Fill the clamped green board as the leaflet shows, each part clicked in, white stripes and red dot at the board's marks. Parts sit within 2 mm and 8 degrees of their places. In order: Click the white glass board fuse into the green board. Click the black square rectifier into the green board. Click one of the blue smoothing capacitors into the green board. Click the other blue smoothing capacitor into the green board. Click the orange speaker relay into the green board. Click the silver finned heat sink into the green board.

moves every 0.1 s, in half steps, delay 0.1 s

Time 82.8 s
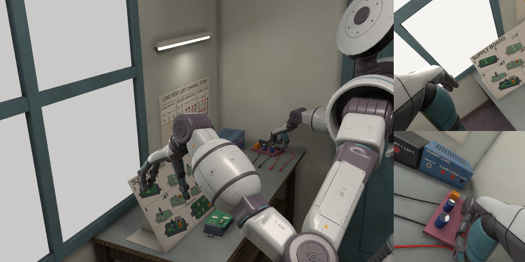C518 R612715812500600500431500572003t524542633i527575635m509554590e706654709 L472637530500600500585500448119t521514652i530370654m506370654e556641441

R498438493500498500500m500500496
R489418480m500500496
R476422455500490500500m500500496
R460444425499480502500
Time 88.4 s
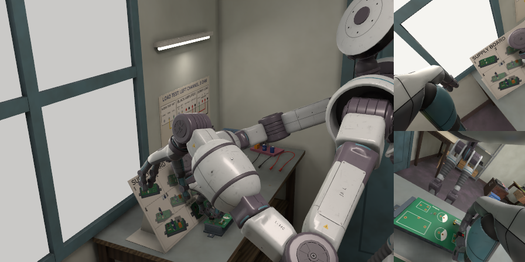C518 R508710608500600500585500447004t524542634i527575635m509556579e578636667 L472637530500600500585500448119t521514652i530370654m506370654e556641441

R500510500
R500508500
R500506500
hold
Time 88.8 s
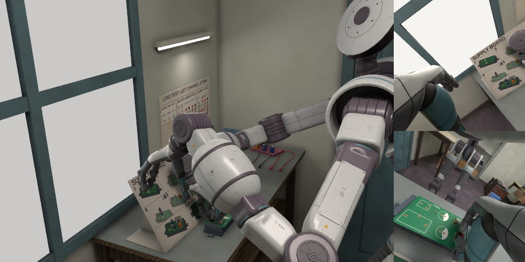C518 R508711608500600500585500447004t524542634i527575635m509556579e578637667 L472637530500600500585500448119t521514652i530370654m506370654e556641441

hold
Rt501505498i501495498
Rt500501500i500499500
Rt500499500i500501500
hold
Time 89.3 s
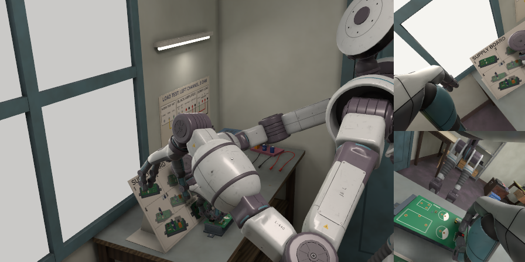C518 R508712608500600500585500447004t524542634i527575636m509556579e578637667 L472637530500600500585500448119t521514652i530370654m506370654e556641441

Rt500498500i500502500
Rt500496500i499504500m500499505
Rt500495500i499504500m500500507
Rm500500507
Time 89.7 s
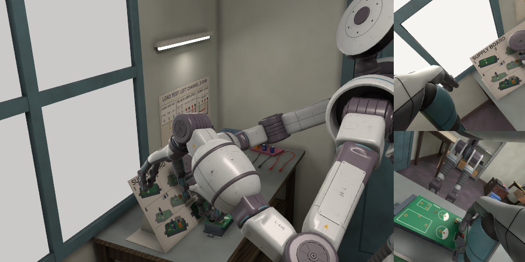C518 R508712608500600500585500447007t524540634i526578636m509555580e578637667 L472637530500600500585500448119t521514652i530370654m506370654e556641441

Rm500500507
Rm500499506
Rm500499505
hold
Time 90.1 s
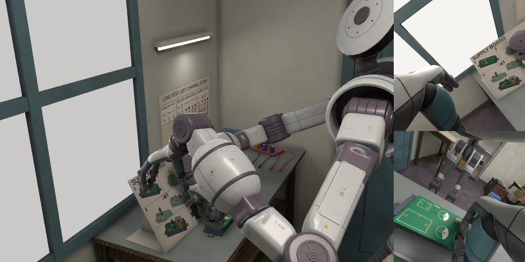C518 R508712608500600500585500447012t524536634i526580636m509555591e578637667 L472637530500600500585500448119t521514652i530370654m506370654e556641441

hold
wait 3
R500494500
R498486501
R491482503
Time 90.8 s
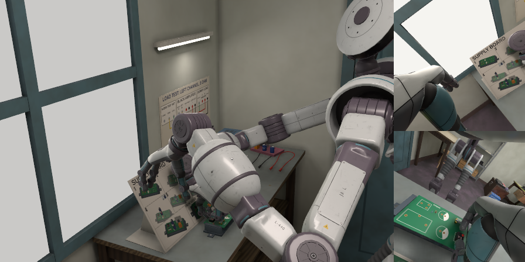C518 R508711608500600500585500447011t524536634i526581636m509554593e578637667 L472637530500600500585500448119t521514652i530370654m506370654e556641441

R483486507
R481498509
R483508507
R490516505
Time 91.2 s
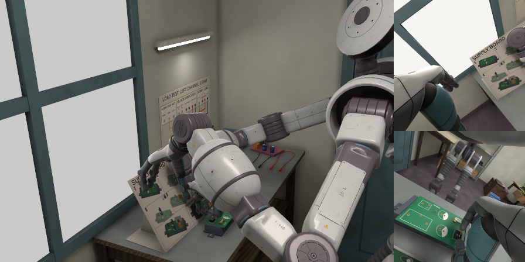C518 R505709610500600500585500447011t524536634i526581636m509554593e577635666 L472637530500600500585500448119t521514652i530370654m506370654e556641441

R495514503502500501500
R499514502
R500514500
R500518500
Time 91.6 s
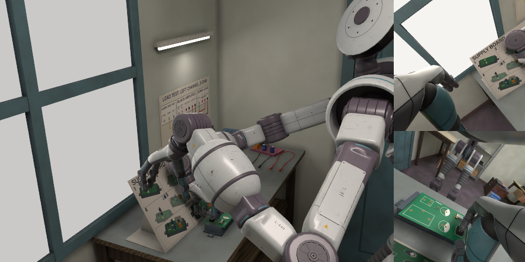C518 R504711610500600500585500447011t524536634i526580635m509554593e576636664 L472637530500600500585500448119t521514652i530370654m506370654e556641441

R499522502
R499522502i499502502
R497520503
Ri499503504
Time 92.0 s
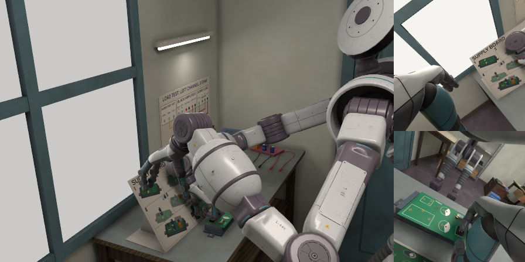C518 R504712610501600500585499447011t524536634i526579633m509554593e576636663 L472637530500600500585500448119t521514652i530370654m506370654e556641441

Ri499503505
Ri499503505
Rt501499500i499505506
R499510504e502496507
R499498502
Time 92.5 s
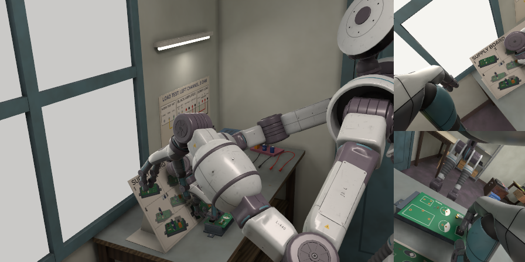C518 R504712610501600500585499447011t524535634i526580633m509554593e576636662 L472637530500600500585500448119t521514652i530370654m506370654e556641441

R499484502i498506506
R500472500
R500450500i499504502
R500440500i501498497
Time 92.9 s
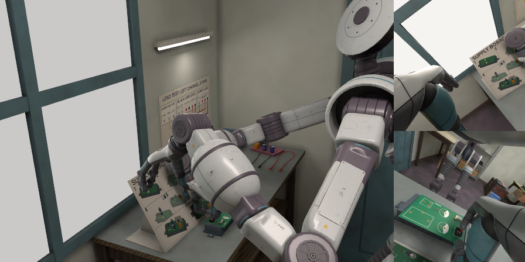C518 R504706610500600500585500447015t525535634i525585639m509554593e576633665 L472637530500600500585500448119t521514652i530370654m506370654e556641441

R500456500i501497496
Ri501497497
hold
hold
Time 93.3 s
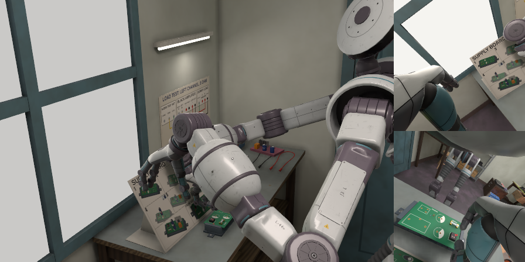C518 R504701610500600500585500447013t525535634i526582636m509554593e576632667 L472637530500600500585500448119t521514652i530370654m506370654e556641441

hold
Rt499499501i499501502
Rt500492510i497511512
Rt500475518i496528518
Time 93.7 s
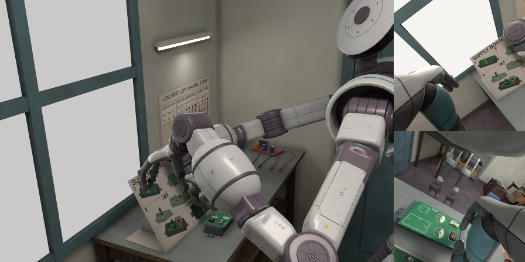C518 R504701610500600500585500447015t524534635i525583638m509554593e576632667 L472637530500600500585500448119t521514652i530370654m506370654e556641441

Rt499463517i497539513
Rt498464507i499531504
Rt498477500i501514500
Rt498490498i500505499
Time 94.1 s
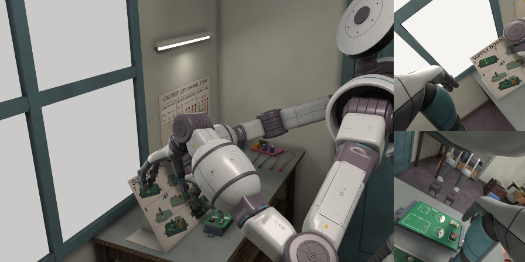C518 R504701610500600500585500447077t523493653i521626654m509554593e576632667 L472637530500600500585500448119t521514652i530370654m506370654e556641441

Rt499496499
Ri500502499
R501490502t500507501i500497501
R503470509500502500500t500511501i500495501e502484521
R516458532500512500500t500511501i500493501e519482549
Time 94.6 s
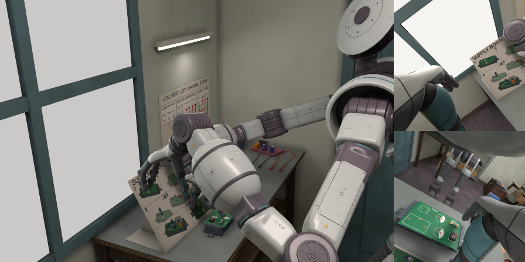C518 R504700610500600500585500447082t522488652i522626654m509554593e576631667 L472637530500600500585500448119t521514652i530370654m506370654e556641441

R533462564500524500500t500509500i500492500e546492583
R546476591500538500500t500510500i500494499e573506603
R551486601498552499500t500510500i500496498e592516611
R550494598498560499500t500511500i500495499e603518608
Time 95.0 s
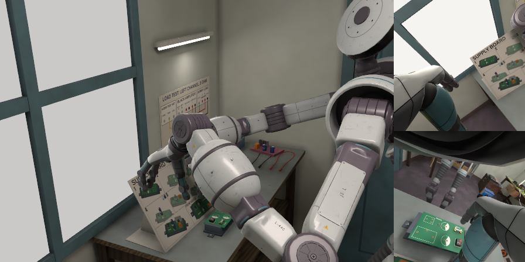C518 R509693621499600501576502435061t522503653i522614656m509554593e584629682 L472637530500600500585500448119t521514652i530370654m506370654e556641441

R548500596498564499500t500511500i500493500e610518600
R547502594500564500500t500510500i500490500e614514593
R549502594500564500500t500510500i500489500e618510586
R549502594500564500500t500509500i500489500e621506578
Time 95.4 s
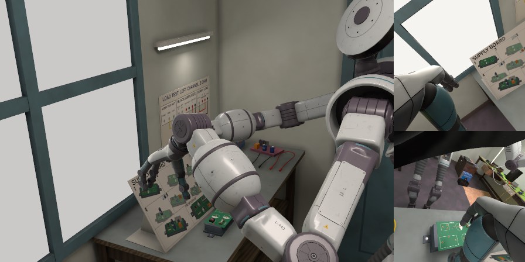C518 R520692642500600502537502407041t522517653i522603655m509554593e610633706 L472637530500600500585500448119t521514652i530370654m506370654e556641441

R548502596499562502500t500508500i500490500e623504570
R547500595499562502500t500508500i501490500e625498563
R549502594499562502500t500503500i500497500e626494554
R547500594499564502500t500503499i500495499m500500499e625488548
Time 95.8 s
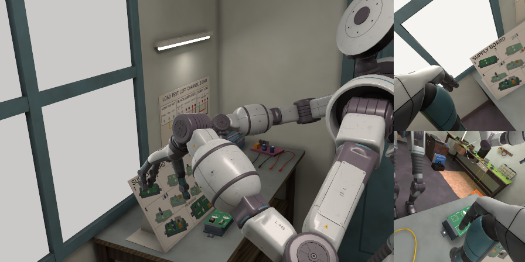C518 R528692659500600502499502400026t522527653i522592655m509554593e629633717 L472637530500600500585500448119t521514652i530370654m506370654e556641441

R550502592499564502500t500499500i500498500m499500500e623486543
R549502594501562502500t500502500i501496500m500500501e621484536
R549502594501562502500t500499500i500500501m500500501e619478529
R547498594501562504500t500507499i500493499m500500498e614472524
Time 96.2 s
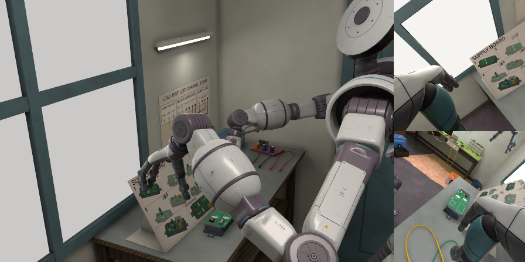C518 R538692677501600503456503410022t521528653i523588655m508554593e653630726 L472637530500600500585500448119t521514652i530370654m506370654e556641441

R550502592501564502500t500501500i500499500m500501500
R550502592501562502500t500501500i500497499
R547500594501562502500t500505499i501492499m500500498
R547500594501562504500t500499500i500499500m500500501
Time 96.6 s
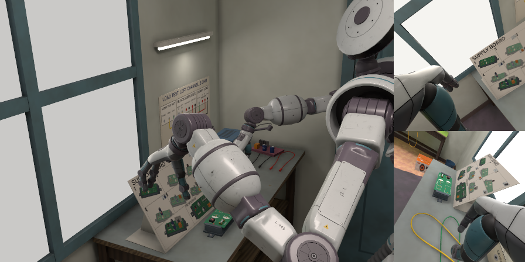C518 R547692696501600503422503437018t522531653i523585654m509555592e674624730 L472637530500600500585500448119t521514652i530370654m506370654e556641441

R550502592503564503500t500504500i500497500m500500499
R550502592503564503500t499497501i499505501m500500502
R548500592503562503500t500498501m500500501e567466499
R548502592503562503500
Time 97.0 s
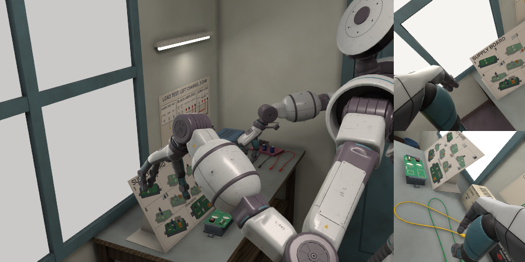C518 R557692715501600503403502477014t521534653i523582654m509555592e691618730 L472637530500600500585500448119t521514652i530370654m506370654e556641441

R547500594503562503500t500499500
R550502592503564503500
R550502592503564503500
R548502592503564503500
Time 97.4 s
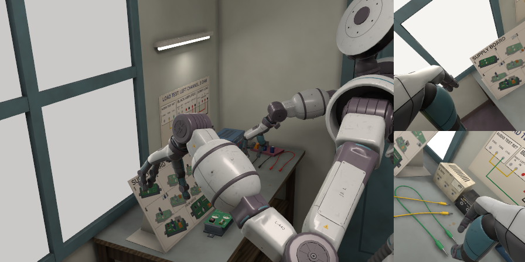C518 R566692733501600504402500520018t521531653i523585655m509555593e702613730 L472637530500600500585500448119t521514652i530370654m506370654e556641441

R547500594503564503500
R548502592503564503500
R548502592504562501500e509494498
R550504592504562501500e502496501
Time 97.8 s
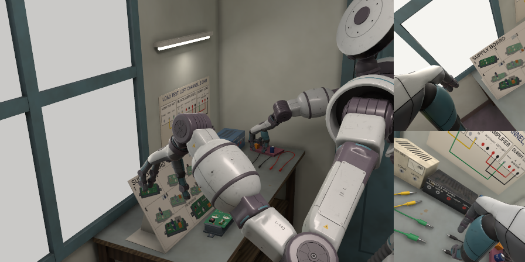C518 R575692752500600504420497560018t521531653i523585655m509555593e708612728 L472637530500600500585500448119t521514652i530370654m506370654e556641441

R549500594506564502500e496502501
R548502592504564501500e492510500
R548502592503564503500e483514501
R549504594503564503500e480516502
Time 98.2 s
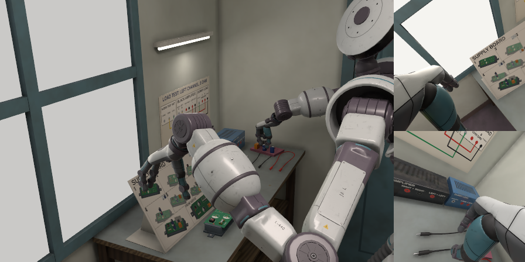C518 R585692770500600505453495588018t521531653i523585655m509555593e709611728 L472637530500600500585500448119t521514652i530370654m506370654e556641441

R551508595504564501500
R548510596502556501500
R549516594502544501500
R543528580502528499500
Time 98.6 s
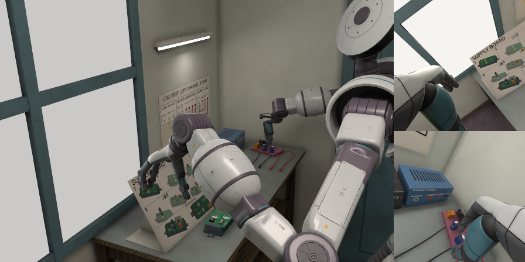C518 R594692790499600506493494600018t521531653i523585655m509555593e705614729 L472637530500600500585500448119t521514652i530370654m506370654e556641441

R528542552502514499500
R513542525
R506526508
R500508500501500498500
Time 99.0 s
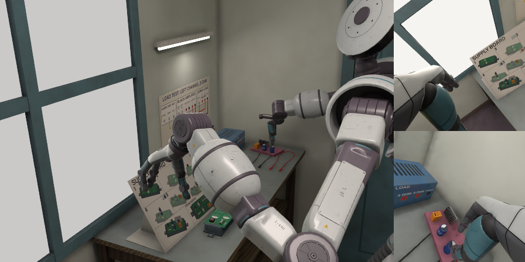C518 R600700802500600507506493600018t521531653i523585655m509555593e702618728 L472637530500600500585500448119t521514652i530370654m506370654e556641441

hold
hold
R500502500
hold
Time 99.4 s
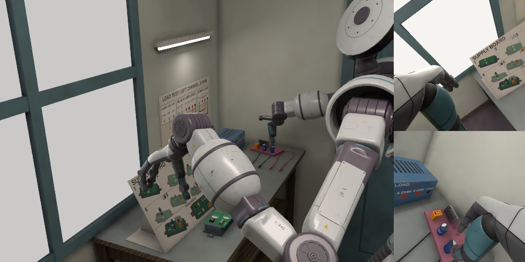C518 R600700802501600507506493600018t521531653i523585655m509555593e702619728 L472637530500600500585500448119t521514652i530370654m506370654e556641441

hold
R500502500
hold
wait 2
R501518496
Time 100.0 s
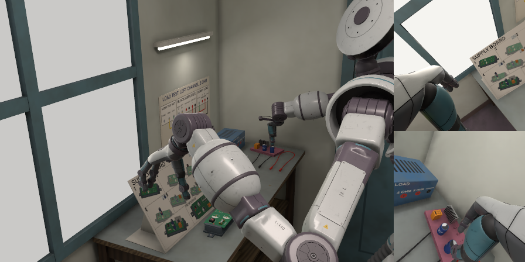C518 R600700802501600507506493600018t521531653i523585655m509555593e702619728 L472637530500600500585500448119t521514652i530370654m506370654e556641441

R500538494500498500500e496506499
R500548494
R500536500
R502522499
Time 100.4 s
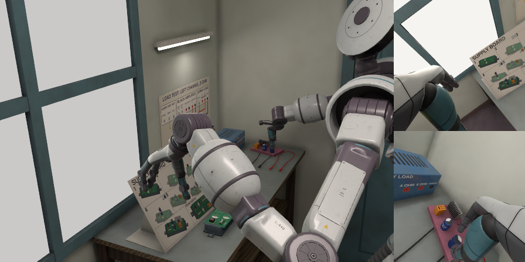C518 R600708801501600507506493600018t521531653i523585655m509555593e700621728 L472637530500600500585500448119t521514652i530370654m506370654e556641441

hold
R500500500
hold
hold
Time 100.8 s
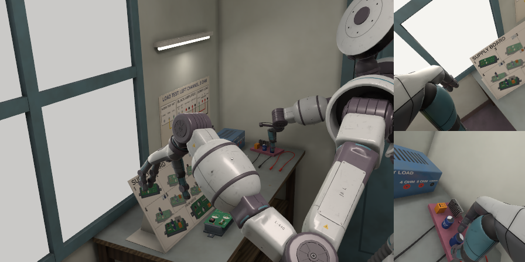C518 R601709801500600507506493600018t521531653i523585655m509555593e700621728 L472637530500600500585500448119t521514652i530370654m506370654e556641441

hold
hold
R501498498
hold
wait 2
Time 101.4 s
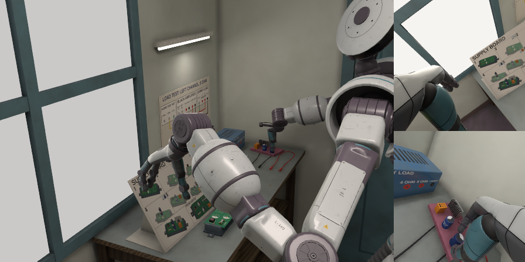C518 R601709801500600507506493600018t521531653i523585655m509555593e701621728 L472637530500600500585500448119t521514652i530370654m506370654e556641441

Rt500502500i500498500
Rt500505500i501494500
Rt500505500
Rt500505500i501494500
Rt500504500i501494500
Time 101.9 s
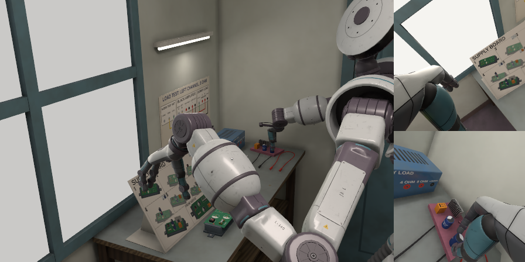C518 R601709801500600507506493600011t521536653i523579655m509555593e700621728 L472637530500600500585500448119t521514652i530370654m506370654e556641441

Rt500503499i500496499
Rt501511497i502488496m500500497
Rt502520494i503480493m500499496
R500496500t502523492i503478492m500499496
